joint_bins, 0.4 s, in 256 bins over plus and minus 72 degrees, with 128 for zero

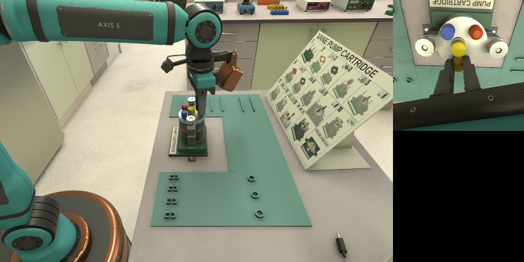R joints -16 -2 100 0 82 1, 614 158 125, 0 0 -100, -26 97 0, 15. Camera 609 -406 496, -1 78 -63, 100 0 -1

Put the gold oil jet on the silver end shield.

128 128 127 128 130 128 70
